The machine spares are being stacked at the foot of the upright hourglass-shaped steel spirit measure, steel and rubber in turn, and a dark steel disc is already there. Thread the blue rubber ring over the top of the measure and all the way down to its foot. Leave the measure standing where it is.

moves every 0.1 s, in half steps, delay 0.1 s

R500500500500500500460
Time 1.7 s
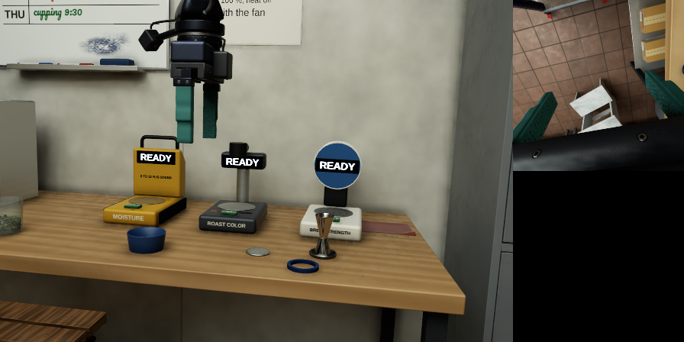C508 R479511412500600500517500598110e369409370

R502502504501502502460
R506506508502504504460
R517514520506510508500
R529524532511518512500
R542534546514526518460
R550542555517532523460
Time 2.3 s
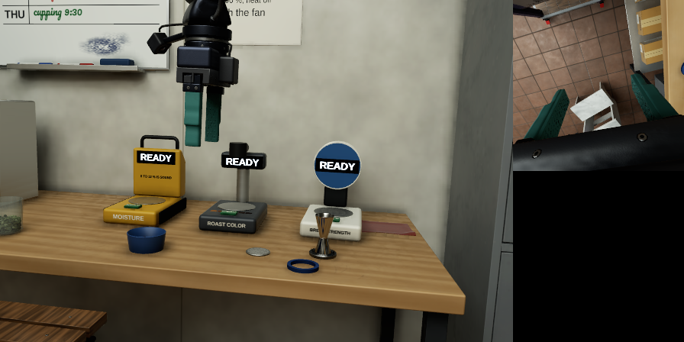C508 R481513415496600503522498597070e374409372

R556548563519534524460
R555550566520536525460
R556548568520536525500
R556550568520536525471
R556550568520536525500
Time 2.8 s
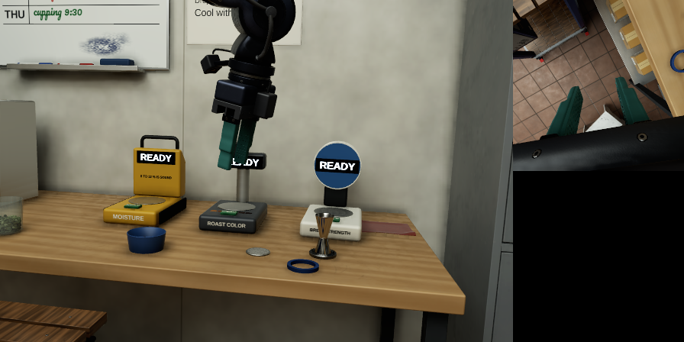C508 R492522427482597518546492588031e396411380

R556550568520536525500
R555550566523536526500
R555550566522536525500
R555552566522536525500
R554554567520536525500
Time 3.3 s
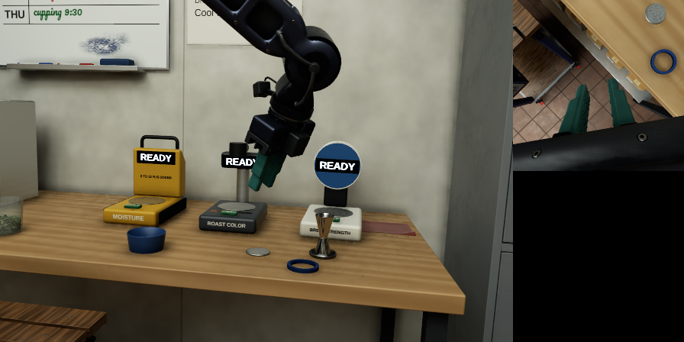C508 R504533442471588538569491572024e418417386

R553556565520536525500
R550556564519534524500
R547558563517530520500
R544562562514524518500
R541566560511518512500
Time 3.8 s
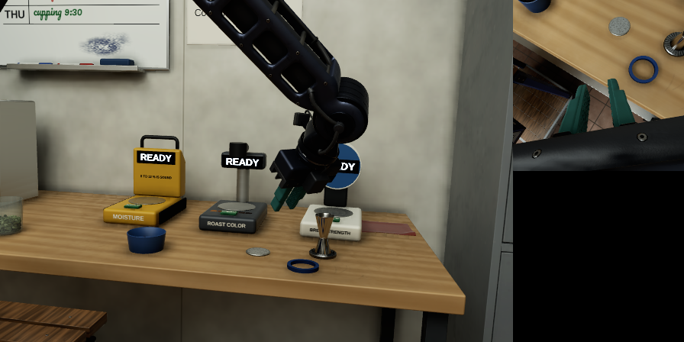C508 R514545456468576557586497552024e437426390

R534568555506512508500
R522566545
R513562538
R503552528
R500540521
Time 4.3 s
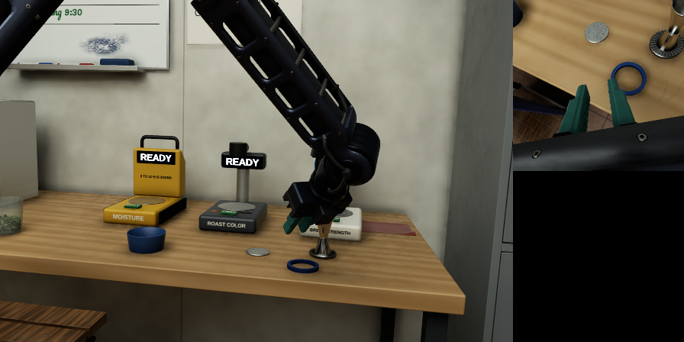C508 R521559467469571563590500544024e451435395

R498524513
R498512505
hold
hold
hold
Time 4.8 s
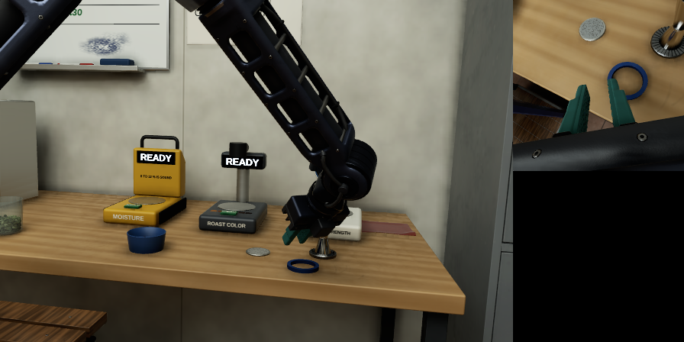C508 R521564469469571563590500544024e454438396

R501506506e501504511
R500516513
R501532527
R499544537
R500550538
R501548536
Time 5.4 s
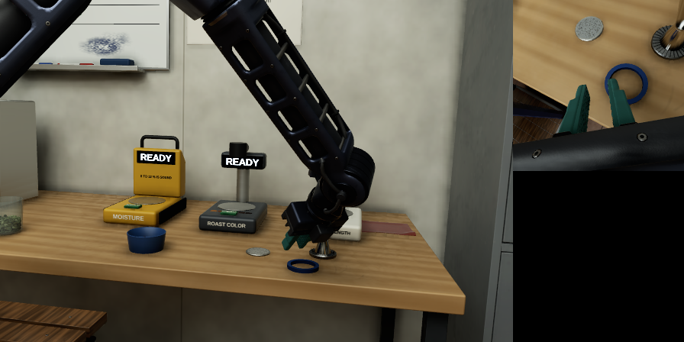C508 R521568473469571563590500544024e456440399

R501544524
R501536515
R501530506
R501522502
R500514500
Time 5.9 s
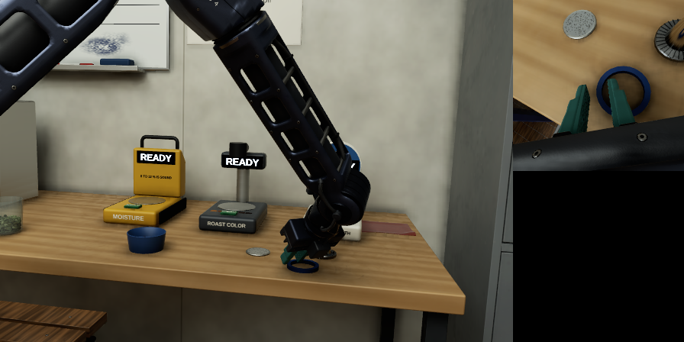C508 R521577478469571563590500544024e461445403

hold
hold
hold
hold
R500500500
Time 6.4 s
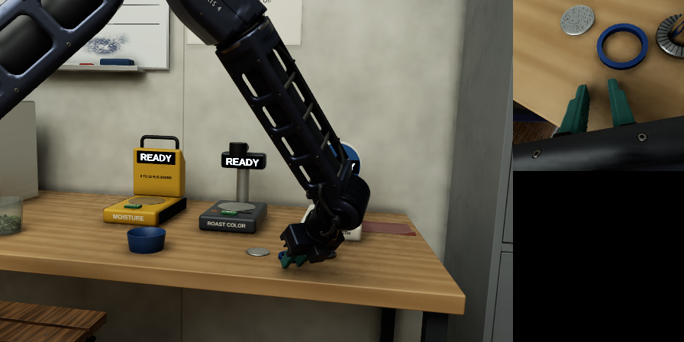C508 R521579478469571563590500544024e462446403

hold
R500498500
R500490500
R499482503
R497476506500498500500
R496474514500496500500
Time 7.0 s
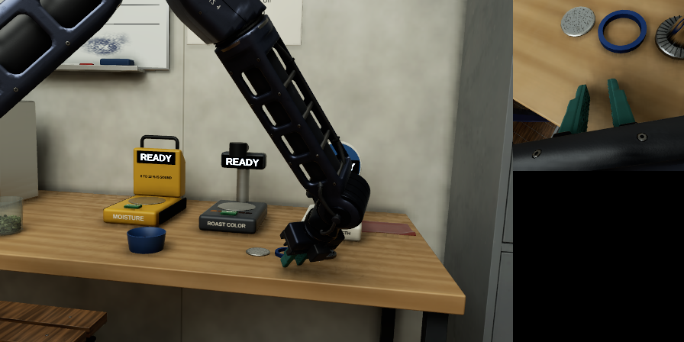C508 R521578478469571563590500544024e462446403

R493478529
R490484541500496500500
R486490555500494500500
R484496560500494500500
R484498567500494500500
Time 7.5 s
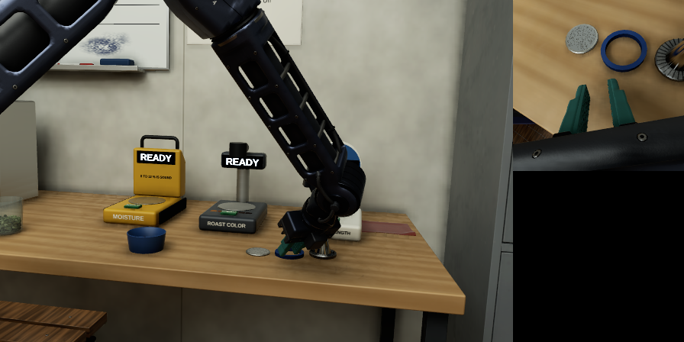C508 R519574484467571562589500546024e460445405

R485502565500494500500
R486506559
R488510550
R491518534
R495524521
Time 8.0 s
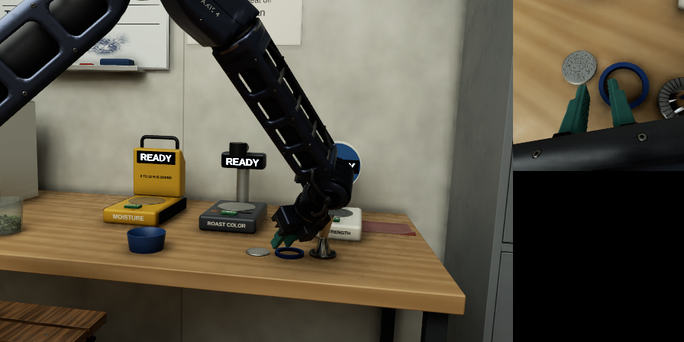C508 R516575497465571561587500550024e460447411

R498526510
R500522504
hold
hold
hold
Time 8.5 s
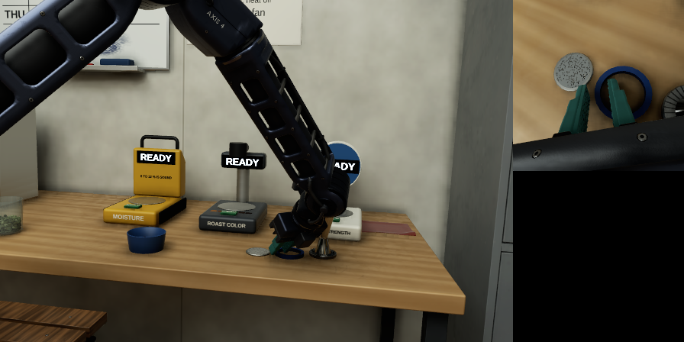C508 R515579500465571561587500550024e462450413

R500500500500500500476
hold
hold
hold
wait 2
R500498500
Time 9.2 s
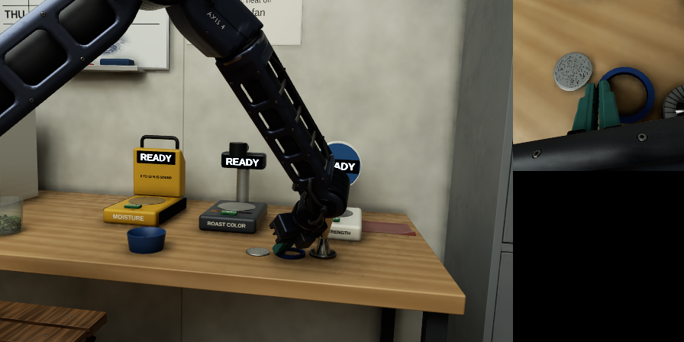C508 R515579500465571561587500550004e462450413

R500490500
R498480501499500503500
R497454499498500505500
R497430499496500509500e469472501
R499406498494500510500e459464499
R499398498492500511500
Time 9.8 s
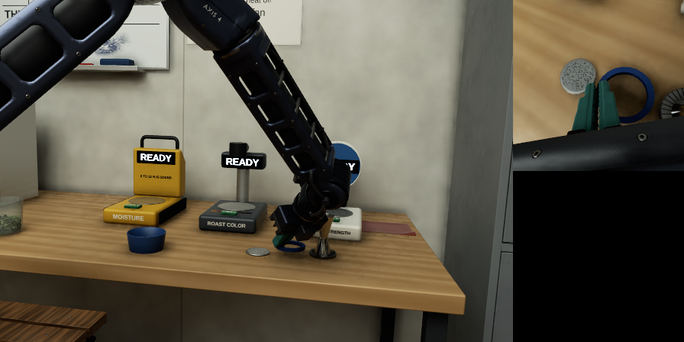C508 R515573500463571560587503550004e460447413

R501402497494500510500
R504414500494500510500
R512430501496500509500
R519442501496500509500
R530452500498500508500
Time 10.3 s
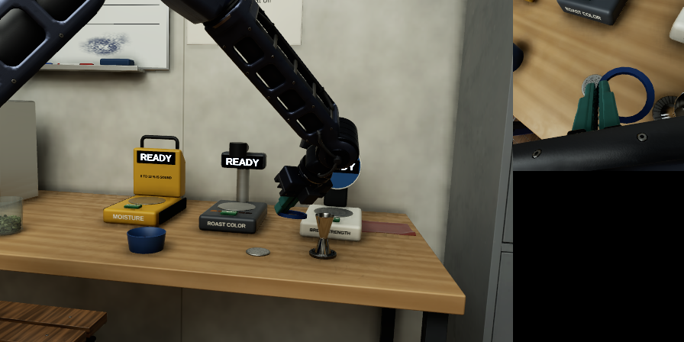C508 R516554500458571557586511549004e453441412

R539464502497500506500
R548478502497500506500
R556490504497500506500
R564500505498500508500
R568508505496500509500
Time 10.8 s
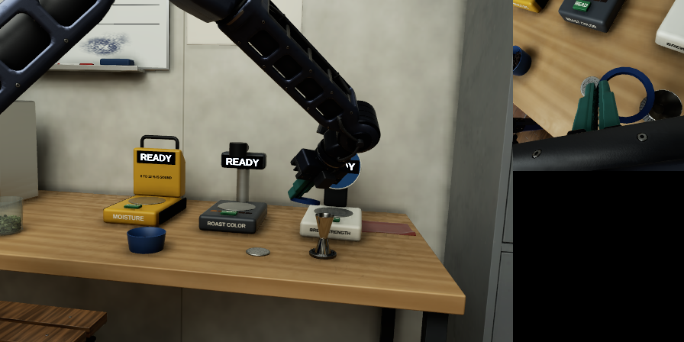C508 R524547500455570555586517549004e456444413

R560510502
R546508501497500506500
R528504501499500503500
hold
hold
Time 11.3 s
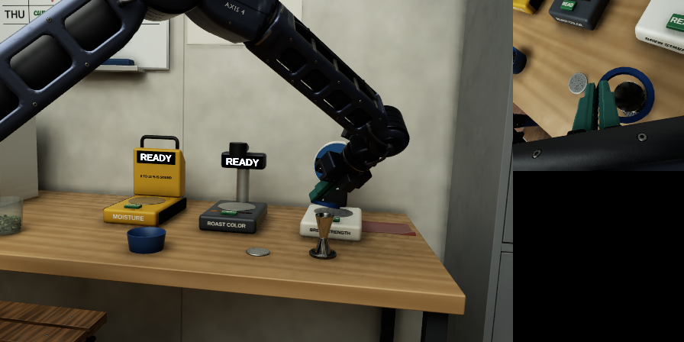C508 R535548501451569553584523549004e465453415

hold
R498506501
R496512502
R496520502
R496520500
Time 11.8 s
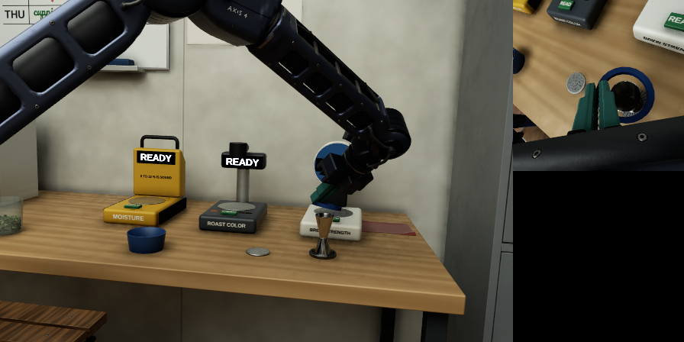C508 R535550501451569553584522549004e465454416

R495520498
R492518498
R491516496
R493516495
R493516495501500497500
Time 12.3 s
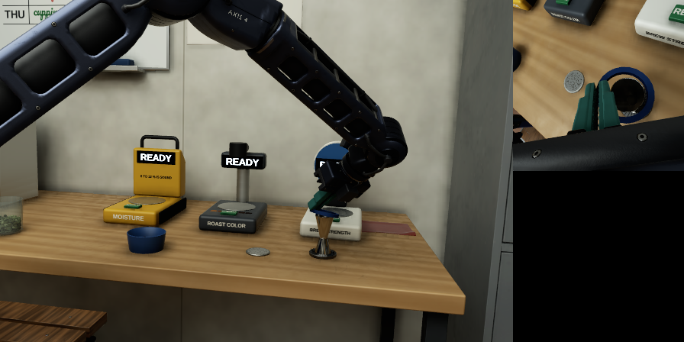C508 R534554501451569554584522549004e466455416

R494518497503500494500
R495520498509500484500
R496522497514500475500
R496524497518500466500
R496524497520500465500
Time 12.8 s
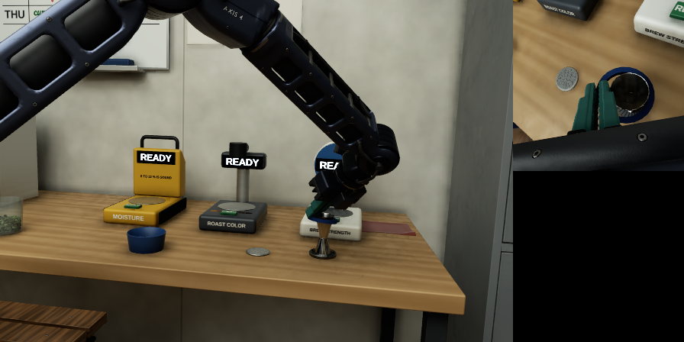C508 R533558500458570557586511550004e465453414

R497526499518500466500e483476480
R499528498516500471500e489482483
R497530499510500481500
R498534496506500490500
R497536499499500498500
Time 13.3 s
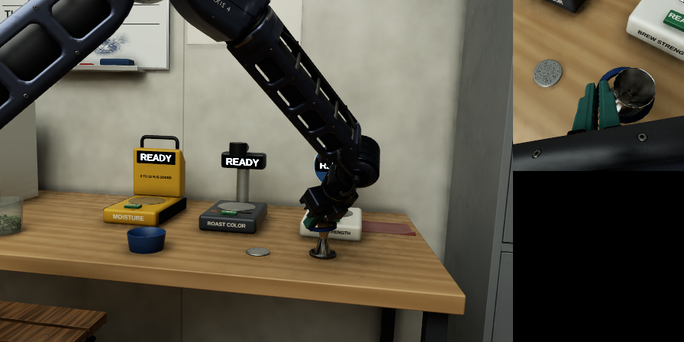C508 R532564500472570566586487550004e462448410

R497540499496500505500
R501542502494500510500
R503542501493500513500
R505536502493500513500
R504532503493500513500
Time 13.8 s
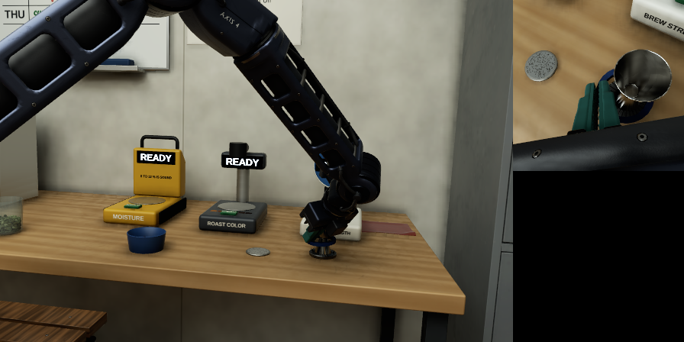C508 R532572500469571564586493550004e465453412

R504524503494500510500
R501520502
R500512500497500504500
R499508498
hold
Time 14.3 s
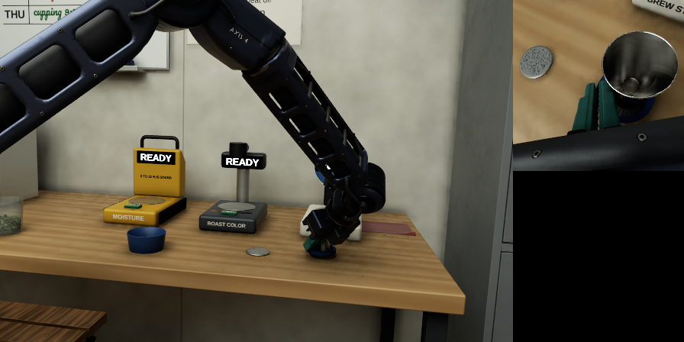C508 R533577500465571561587500550004e469457414

R500502500
hold
hold
R500500500500500500510
R500500500500500500506
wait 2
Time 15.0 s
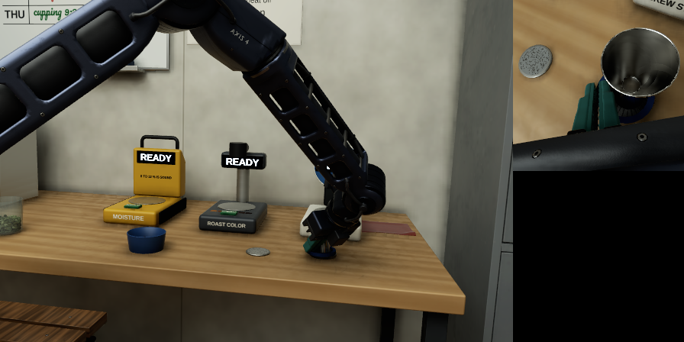C508 R533578500465571561587500550012e469458415

hold
hold
R501494497
R502484495
R507468483
R513450468
